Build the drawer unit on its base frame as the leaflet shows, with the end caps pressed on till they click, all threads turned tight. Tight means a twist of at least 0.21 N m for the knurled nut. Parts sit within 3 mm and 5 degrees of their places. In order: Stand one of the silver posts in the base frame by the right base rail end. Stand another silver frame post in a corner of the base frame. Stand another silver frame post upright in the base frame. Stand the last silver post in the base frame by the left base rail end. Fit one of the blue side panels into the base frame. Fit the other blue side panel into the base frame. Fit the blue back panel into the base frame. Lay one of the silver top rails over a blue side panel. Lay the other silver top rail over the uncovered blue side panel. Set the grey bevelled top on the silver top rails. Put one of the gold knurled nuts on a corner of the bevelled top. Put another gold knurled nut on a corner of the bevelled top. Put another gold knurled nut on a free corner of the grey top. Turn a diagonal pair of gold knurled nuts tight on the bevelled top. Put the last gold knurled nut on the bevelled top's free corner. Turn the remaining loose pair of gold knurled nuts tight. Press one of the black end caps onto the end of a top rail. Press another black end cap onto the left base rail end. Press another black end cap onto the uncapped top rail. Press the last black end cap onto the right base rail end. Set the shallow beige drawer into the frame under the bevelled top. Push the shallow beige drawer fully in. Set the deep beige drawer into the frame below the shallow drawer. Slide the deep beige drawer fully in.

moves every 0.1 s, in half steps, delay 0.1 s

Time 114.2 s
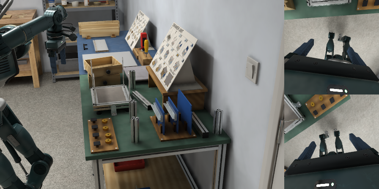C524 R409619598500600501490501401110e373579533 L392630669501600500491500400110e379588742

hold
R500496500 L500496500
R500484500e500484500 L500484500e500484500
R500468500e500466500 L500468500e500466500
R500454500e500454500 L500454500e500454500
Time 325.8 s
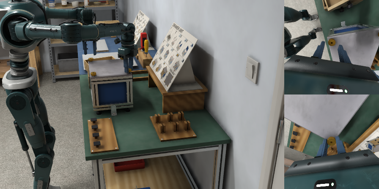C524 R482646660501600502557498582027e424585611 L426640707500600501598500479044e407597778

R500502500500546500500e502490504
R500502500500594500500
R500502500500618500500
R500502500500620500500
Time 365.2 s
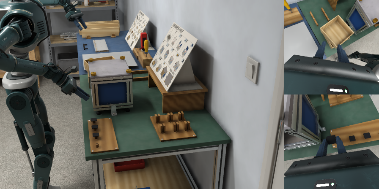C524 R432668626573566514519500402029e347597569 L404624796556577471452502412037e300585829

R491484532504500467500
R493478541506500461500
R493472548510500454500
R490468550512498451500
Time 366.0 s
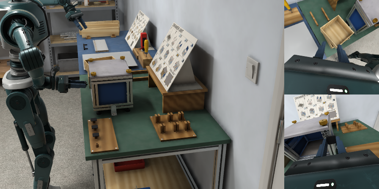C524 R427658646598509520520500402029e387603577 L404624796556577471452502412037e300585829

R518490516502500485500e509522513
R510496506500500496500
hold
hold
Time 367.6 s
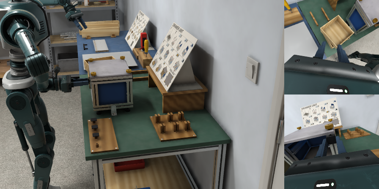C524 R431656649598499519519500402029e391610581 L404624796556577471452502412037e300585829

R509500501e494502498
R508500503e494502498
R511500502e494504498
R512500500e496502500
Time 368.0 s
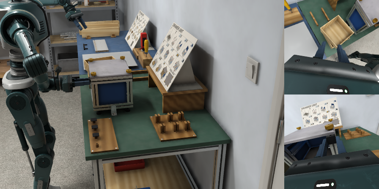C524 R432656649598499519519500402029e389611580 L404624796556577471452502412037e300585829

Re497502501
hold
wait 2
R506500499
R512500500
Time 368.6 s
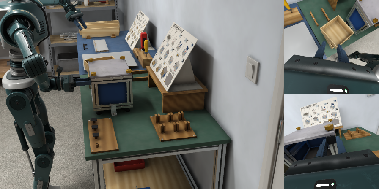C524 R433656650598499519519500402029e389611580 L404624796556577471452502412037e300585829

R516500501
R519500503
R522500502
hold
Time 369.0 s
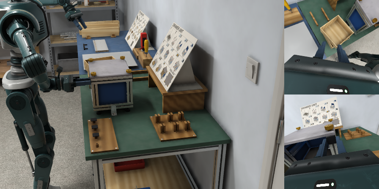C524 R434656650598499519519500402029e389611580 L404623796556577471452502412037e300585829

R522500502
hold
R524500503
hold
R527500503
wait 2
R501502498
R497500498
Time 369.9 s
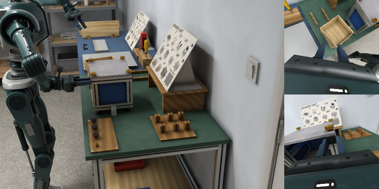C524 R434656650598499519519500402029e389611580 L403623796556577471452502412037e300585829

hold
hold
hold
hold
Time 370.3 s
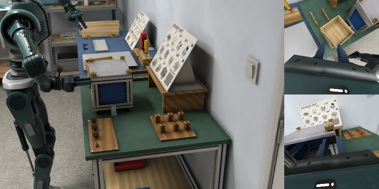C524 R434656650598499519519500402029e389611580 L404624796556577471452502412037e300585829

R498500499500500500512
hold
hold
R498500499
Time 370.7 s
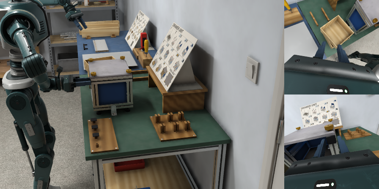C524 R433656649598499519519500402041e388611580 L404624796556577471452502412037e300585829

R497502498
R482506491500500504500
R468516480497500512500
R472536461492500535500
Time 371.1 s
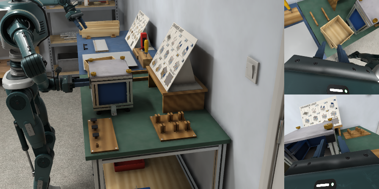C524 R431657648598502519519500402041e387611579 L404624796556577471452502412037e300585829

R485560441488500556500
R492576426485502573500
R491582421483502579500
R489570431486500571500
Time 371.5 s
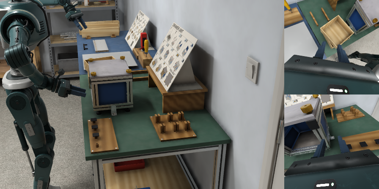C524 R428670635589543516518499402041e376598572 L404624796556577471452502412037e300585829

R490556444489500562500
R490550451491500556500
R500540462491500549500
R509530475491500544500
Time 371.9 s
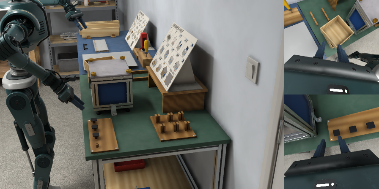C524 R426681624563577512519500402041e365588569 L404624796556577471452502412037e300585829

R512522484492500542500
R514520485492500542500
R523518491491500544500
R534514498490500550500
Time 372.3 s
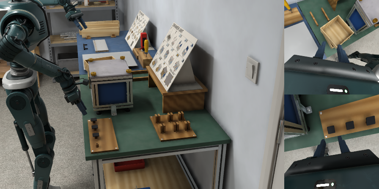C524 R430685620538592507518500402041e369589570 L404624796556577471452502412037e300585829

R540506508490500553500
R535502512494500543500
R524500508495500530500
R511500502
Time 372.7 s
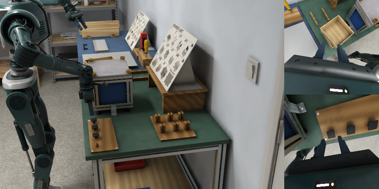C524 R438687621506600502518501402041e383597574 L404624796556577471452502412037e300585829

hold
hold
R500520500499500502500e502518504
R500542500e509524508
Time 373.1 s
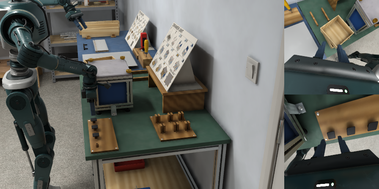C524 R439687621503600501518501402041e387599576 L404624796556577471452502412037e300585829

R499550502
R502542501
R500526500
hold
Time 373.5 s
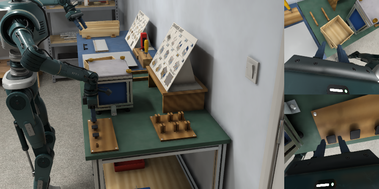C524 R439696621502600501518500402041e389603578 L404624796556577471452502412037e300585829

hold
hold
R500500500
R500500500500500500460
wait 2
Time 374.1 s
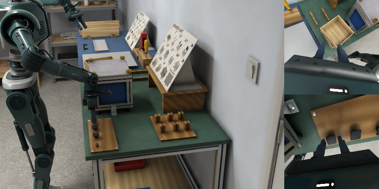C524 R439696621502600501518500402036e389604578 L404624796556577471452502412037e300585829

hold
R500498500
R500484500
R500466500
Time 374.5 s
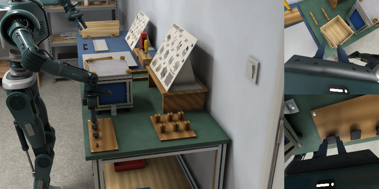C524 R439696621502600501518500402029e389604578 L404624796556577471452502412037e300585829

R500448500
R500440500
R500448500
R500462500
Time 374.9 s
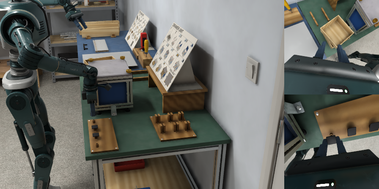C524 R439687621502600501518500402029e387600576 L404624796556577471452502412037e300585829

R498480499
R500492500
hold
hold
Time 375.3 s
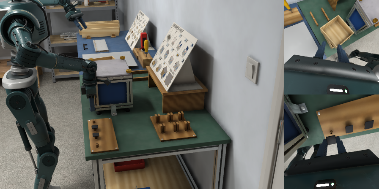C524 R438681621502600501518500402029e385598575 L404624796556577471452502412037e300585829

B499500500
B493496500
B481490500
B466483500
B455477500
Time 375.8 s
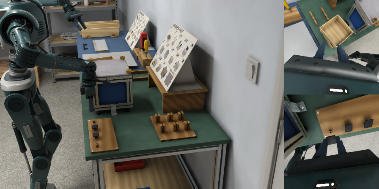C524 R436682620501600500518500402029e383598573 L402624795556578471452501412037e297585826

B448473500
B446472500
B448473499
B455477499
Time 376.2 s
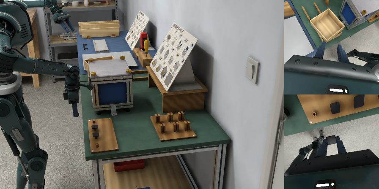C524 R418682605502600501518500402029e365598559 L384624780556577471452502412037e279585812

B466482500
B479489500
hold
hold
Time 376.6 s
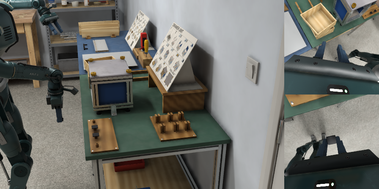C524 R404681594502600501518501402029e351598548 L370623769556577471452502412037e266585801

hold
hold
hold
hold
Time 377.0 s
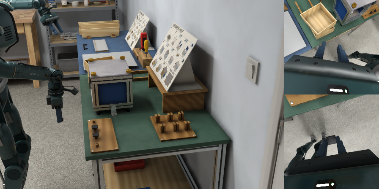C524 R404682594502600501518500402029e351598548 L370624769556577471452502412037e266585802

hold
R503504521501500491500
R506508546503500481500
R509514579506500468500
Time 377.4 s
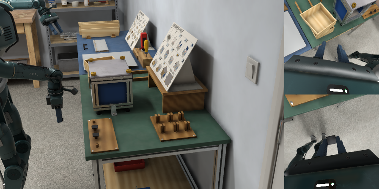C524 R405682595504600501518500402029e351599548 L370624769556577471452502412037e266585802

R513516603508500460500
R514518620510500454500
R514518627510498450500
R515516630511498448500
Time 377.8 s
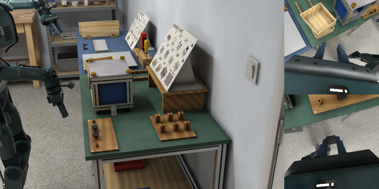C524 R407685615529595505518500402029e356605552 L370624769556577471452502412037e266585802

R518514629512500446500e539590565
R518512629512500446500e535598579
R516512628511500448500e527602593
R514510627510500447500e516600602
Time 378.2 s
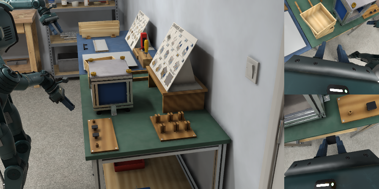C524 R410689642562578512519501402029e364623565 L370624769556577471452502412037e266585802

R513510629511500445500e507594613
R512510628511500445500e498586619
R510510627510500447500e492574625
R510510627509500449500e487562634
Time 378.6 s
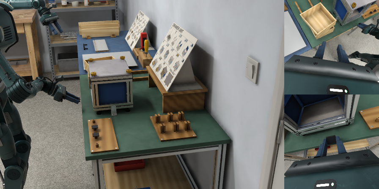C524 R413691669586549516518501402029e366643588 L370624769556577471452502412037e266585802

R511508625509500449500e483548640
R509508617509500451500e476534639
R512506602508500458500e475518631
R519506571504498472500
